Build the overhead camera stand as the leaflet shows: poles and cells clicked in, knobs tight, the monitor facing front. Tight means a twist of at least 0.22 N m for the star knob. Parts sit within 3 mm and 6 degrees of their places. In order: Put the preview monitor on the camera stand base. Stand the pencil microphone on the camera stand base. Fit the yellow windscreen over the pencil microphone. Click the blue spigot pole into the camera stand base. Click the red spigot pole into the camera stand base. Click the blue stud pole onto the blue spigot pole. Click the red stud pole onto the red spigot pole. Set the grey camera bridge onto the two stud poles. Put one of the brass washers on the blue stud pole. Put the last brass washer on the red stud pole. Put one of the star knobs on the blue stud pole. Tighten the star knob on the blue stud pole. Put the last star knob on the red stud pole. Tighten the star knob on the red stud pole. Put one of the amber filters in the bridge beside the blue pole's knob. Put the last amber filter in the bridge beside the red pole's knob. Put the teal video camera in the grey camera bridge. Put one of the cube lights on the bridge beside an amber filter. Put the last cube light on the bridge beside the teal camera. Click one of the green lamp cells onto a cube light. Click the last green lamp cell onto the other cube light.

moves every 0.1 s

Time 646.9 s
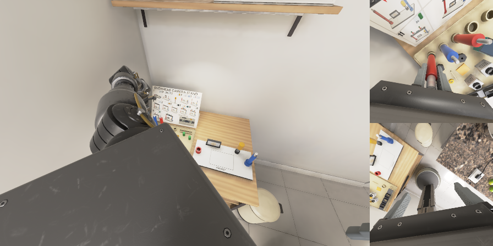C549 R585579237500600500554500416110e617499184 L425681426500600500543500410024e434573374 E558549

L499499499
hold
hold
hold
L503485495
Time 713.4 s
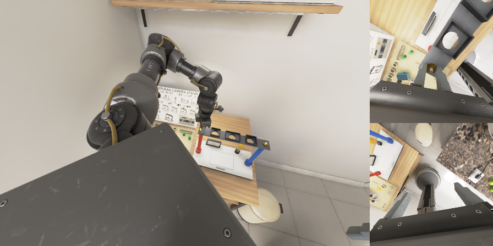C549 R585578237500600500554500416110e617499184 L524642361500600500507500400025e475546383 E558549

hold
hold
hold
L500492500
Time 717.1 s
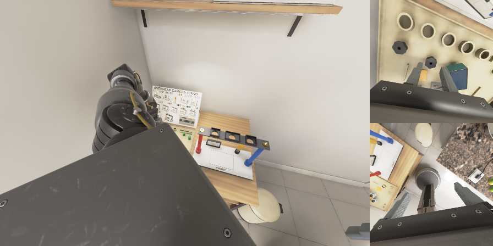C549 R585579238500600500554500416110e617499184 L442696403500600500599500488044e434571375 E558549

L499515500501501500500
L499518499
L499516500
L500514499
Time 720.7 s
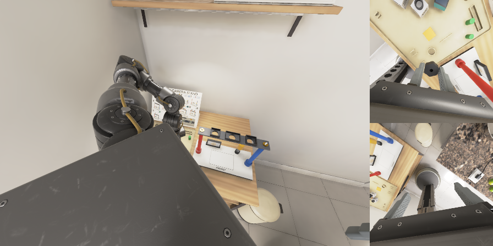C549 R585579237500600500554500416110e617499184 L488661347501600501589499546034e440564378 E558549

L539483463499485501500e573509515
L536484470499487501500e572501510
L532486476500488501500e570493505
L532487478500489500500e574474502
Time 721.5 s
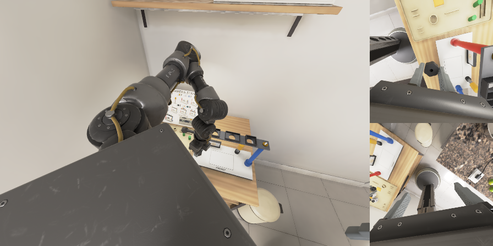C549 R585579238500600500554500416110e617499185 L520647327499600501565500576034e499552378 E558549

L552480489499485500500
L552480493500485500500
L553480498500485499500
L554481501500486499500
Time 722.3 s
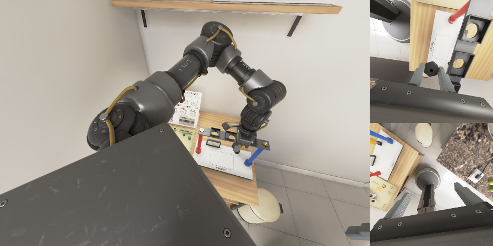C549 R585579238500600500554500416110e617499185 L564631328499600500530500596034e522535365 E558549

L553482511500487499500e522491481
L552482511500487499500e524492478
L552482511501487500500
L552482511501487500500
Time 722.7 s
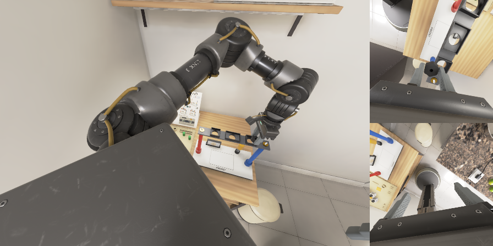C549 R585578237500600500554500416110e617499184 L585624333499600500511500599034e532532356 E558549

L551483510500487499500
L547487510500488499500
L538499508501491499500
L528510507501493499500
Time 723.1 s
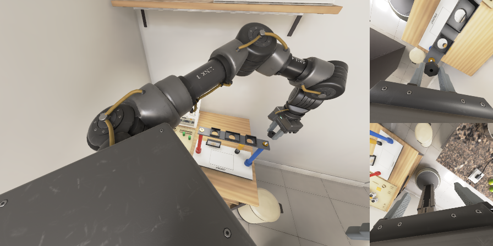C549 R585579238500600500554500416110e617499184 L603621337500600499496501600034e543533344 E558549

L515518504501496500500
L506519502
L501514501
hold
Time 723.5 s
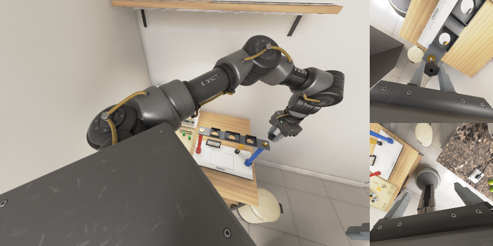C549 R585578237500600500554500416110e617499184 L606627338500600500493500600034e547539340 E558549

L499501500
hold
hold
L499507500
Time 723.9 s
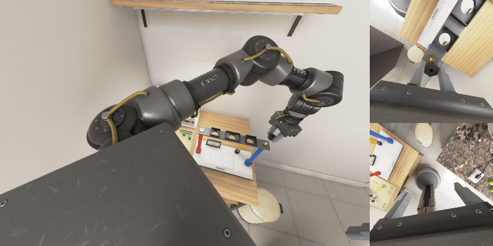C549 R585578238500600500554500416110e617499184 L606627338500600500493500600034e547539340 E558549

L499514500
L499518500
L499516500
L499515500e501506500
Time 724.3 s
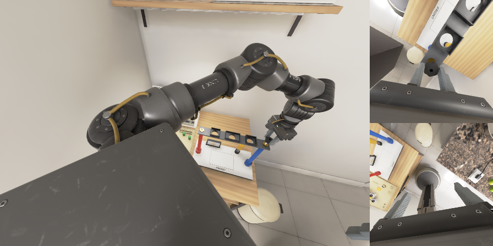C549 R585579237500600500554500416110e617499184 L606634337500600500493500600034e548543341 E558549

L499512500
L500510499
L500510499
L500506500
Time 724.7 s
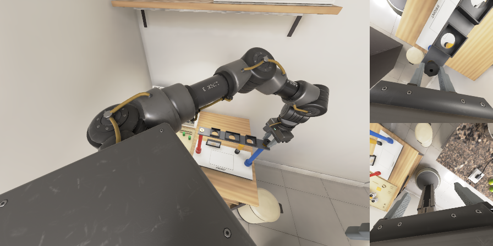C549 R585579238500600500554500416110e617499185 L606638338500600500493500600034e548546340 E558549

hold
hold
hold
L500503500500522500500
L500503500500544500500
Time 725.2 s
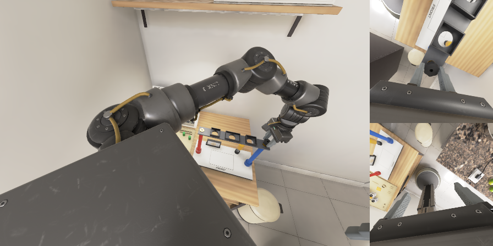C549 R585579238500600500554500416110e617499185 L606638338500600500513500599034e549545340 E558549

L499503500500556500500
L500503500500557500500e499497501
L500503500500558500500
L500503500500557500500e500501500
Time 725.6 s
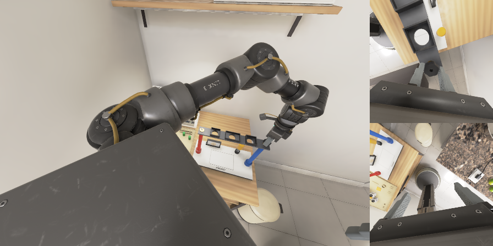C549 R585579238500600500554500416110e617499185 L606638338500600500580500560034e549542339 E558549

L499503500500557500500e499503502
L499503500500558500500e500504501
L500502500500558500500
L500502499500557500500e500500500
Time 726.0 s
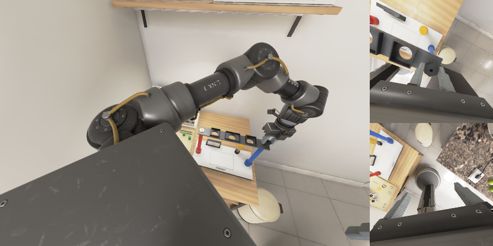C549 R585579238500600500554500416110e617499185 L606638338500600500599500484034e549542339 E558549

L499502499500557500500e500502500
L499502500500558500500e500505501
L499502500500558500500e500504501
L499502500500558500500
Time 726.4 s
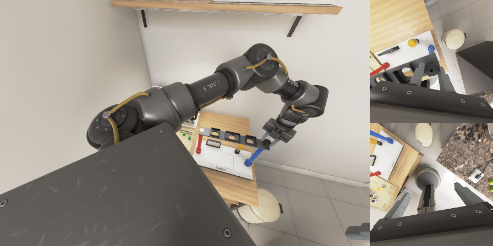C549 R585579238500600500554500416110e617499184 L606638338500600500557500418034e548543340 E558549

L499502500500557500500e501499498
L499502499500557500500e501503499
L499502500500557500500e500505501
L499502501500557500500
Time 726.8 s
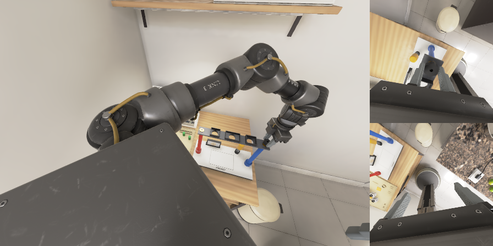C549 R585579238500600500554500416110e617499184 L606638338500600500480500402034e549543340 E558549

L499502500500557500500e500500500
L499502499500557500500e501503499
L499502500500558500500e500504501
L499502501500558500500e499502502
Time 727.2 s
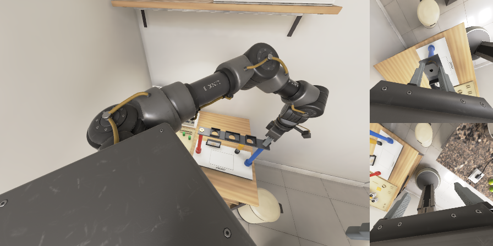C549 R585579238500600500554500416110e617499185 L606638338500600500415500447034e549543339 E558549

L499502500500558500500
L499502500500557500500
L500502500500558500500e502492495
L500502500500553500500
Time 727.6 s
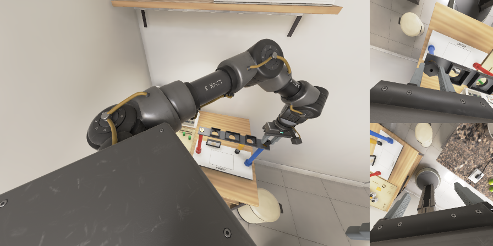C549 R585579238500600500554500416110e617499185 L606638338500600500403500523034e549540338 E558549

L499502500500535500500
L499502500500515500500
hold
hold
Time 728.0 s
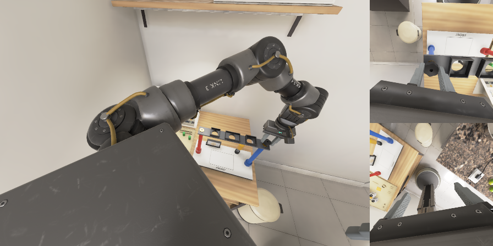C549 R585579238500600500554500416110e617499185 L606638338500600500410500544034e549538337 E558549

L500502500500500500510
hold
hold
hold
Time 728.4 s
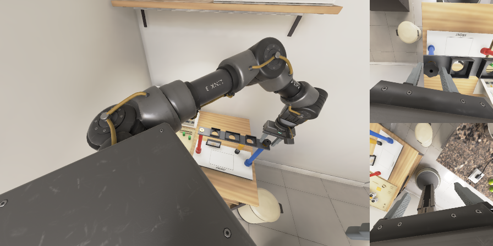C549 R585579237500600500554500416110e617499184 L606639337500600500410500544044e549539337 E558549

L499499500500496500500
L499499500500477500500
L500499500500457500500
L500500500500446500500
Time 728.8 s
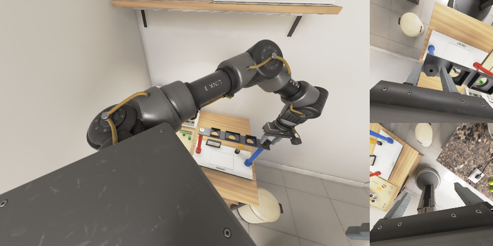C549 R585579238500600500554500416110e617499185 L606639338500600500400500505044e549540338 E558549

L500501500500444500500
L500500501500444500500
L500500500500444500500
L500499500500443500500
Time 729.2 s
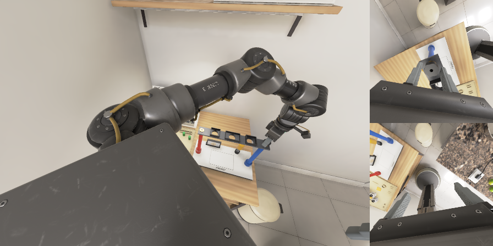C549 R585579237500600500554500416110e617499184 L606639337500600500427500431044e548546340 E558549

L499500499500444500500
L499500500500444500500
L499501500500443500500e499506501
Re501501501 L500500500500444500500e501500499
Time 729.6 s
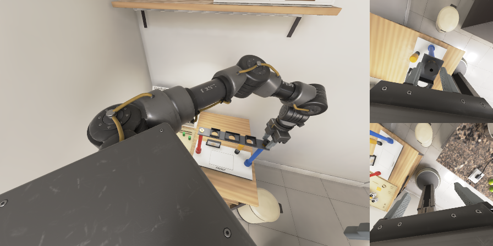C549 R585580238500600500554500416110e617500185 L605640338500600500499500400044e548552342 E558549

L500500500500444500500e500497499
L500500499500443500500
L501497500500443500500e500500499
L500500500500443500500e501497499
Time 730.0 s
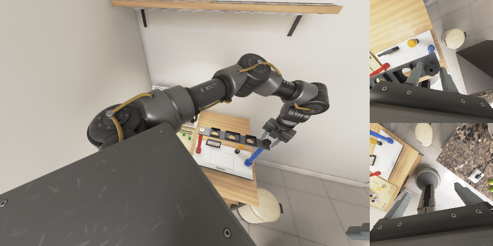C549 R585578238500600500554500416110e617499184 L606638338500600500571500430044e548550342 E558549

L499500500500443500500
L500500500500443500500e500501499
L499501500500444500500e500500500
Re499501499 L500499500500444500500e500498499
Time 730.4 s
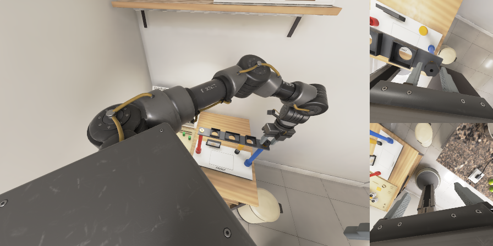C549 R585580238500600500554500416110e617501185 L606640337500600500600500502044e548551342 E558549

L500500500500443500500e500500498
L499501499500443500500e500499500
L500498500500443500500
L500500500499444500500e500500501
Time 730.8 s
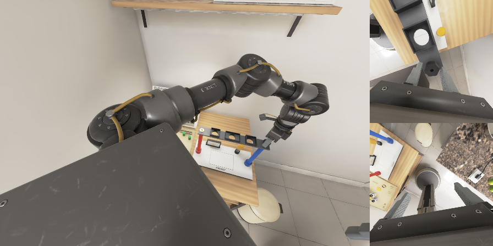C549 R585579238500600500554500416110e617500185 L606639338500600500567500574044e548550342 E558549

L500500500499443500500e500498500
L500499500500443500500e500498499
L500500500500447500500e500501501
L500500500500466500500
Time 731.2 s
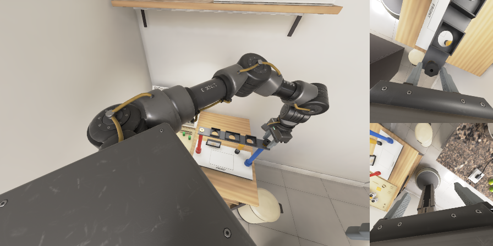C549 R585579238500600500554500416110e617499185 L606638338500600500499500600044e548550342 E558549

L499500500500486500500
hold
L499500500500500500460
L500500500500501500460
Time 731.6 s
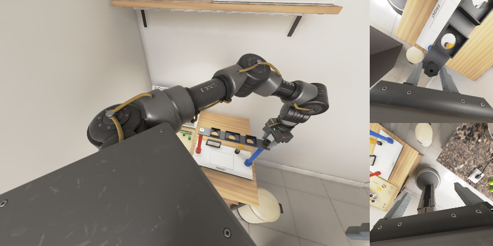C549 R585579237500600500554500416110e617499184 L605639337500600500492500600044e548550342 E558549

L500500500500501500460
L500499500500500500460
L500499500500500500490
L500499500500500500490
L500499500500504500490
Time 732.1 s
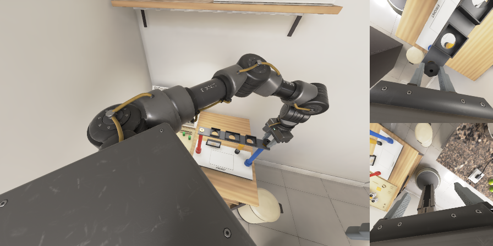C549 R585579237500600500554500416110e617499184 L606639338500600500493500600034e548550342 E558549

L500500500500522500500
L500500499500543500500
L500500499500554500500
L500500500500556500500e502486495
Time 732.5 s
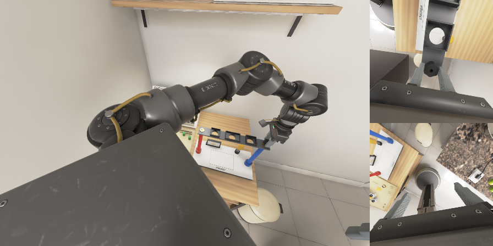C549 R585579238500600500554500416110e617499185 L606639338500600500542500591034e548548341 E558549

L500500500500556500500
L500500499500557500500
L500500499500557500500e501493497
L500500499500556500500e500497499
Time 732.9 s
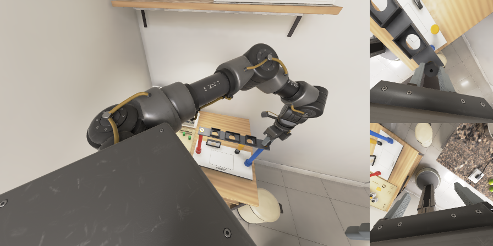C549 R585579237500600500554500416110e617500185 L606639338500600500595500533034e549543339 E558549

L499500499500556500500e500501500
L499500499500556500500e499502502
L499500499500557500500
L499500499500557500500e500500500
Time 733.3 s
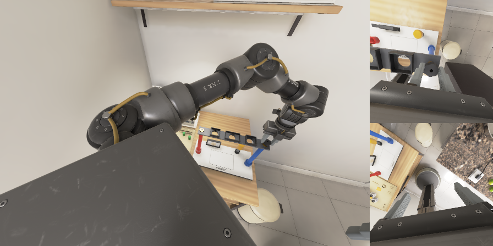C549 R585579237500600500554500416110e617499184 L606639337500600500589500455034e549542339 E558549

L499500499500557500500e500504501
L499500499500557500500e500504501
L499500500500556500500e500499500
R499500500 L498500500500556500500e499498501
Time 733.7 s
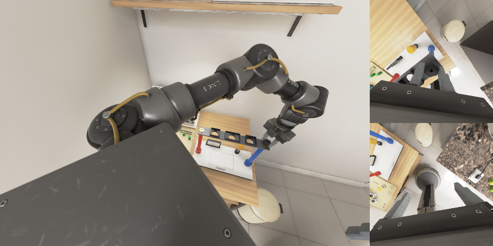C549 R585579237500600500554500416110e617499184 L606639337500600500529500404034e549543339 E558549

L498500500500556500500e500500500
L499500500500556500500e499502502
L498500500500557500500e499502502
L498500501500557500500
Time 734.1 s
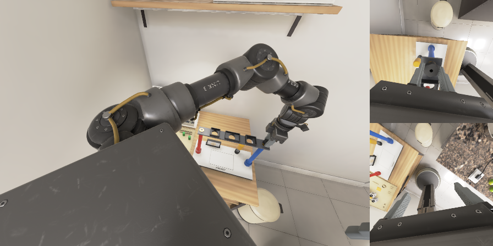C549 R585579238500600500554500416110e617499185 L606639338500600500451500413034e548543340 E558549

L499500501500556500500e500499500
L499500500500556500500e500500500
L499500501500557500500
L499500501500557500500
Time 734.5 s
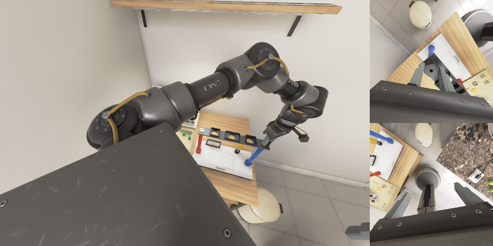C549 R585579238500600500554500416110e617499185 L606639338500600500403500474034e549541339 E558549

L499500500500557500500
L499500500500553500500
L499500501500534500500
R500500500 L500500500500514500500
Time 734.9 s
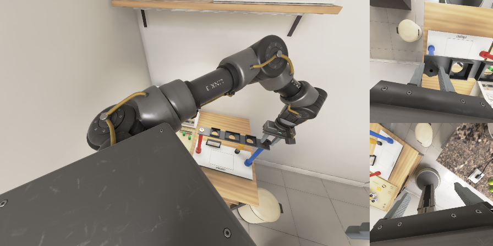C549 R585579238500600500554500416110e617499185 L605639338500600500409500541034e549537337 E558549

hold
hold
L500500500500500500510
hold
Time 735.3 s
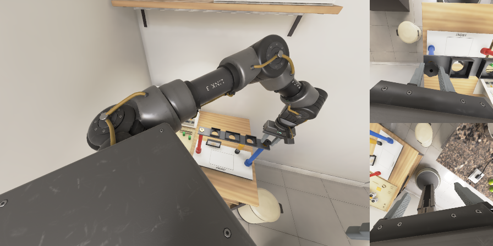C549 R585579238500600500554500416110e617499184 L606639337500600500410500544035e550537336 E558549

hold
hold
L499499500500496500500
L499499500500477500500
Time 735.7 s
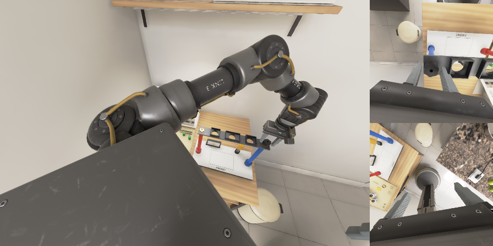C549 R585579238500600500554500416110e617499185 L606639337500600500409500542044e550537336 E558549

L500500500500457500500
L500501500500446500500
L500500500500444500500
L500500500500443500500
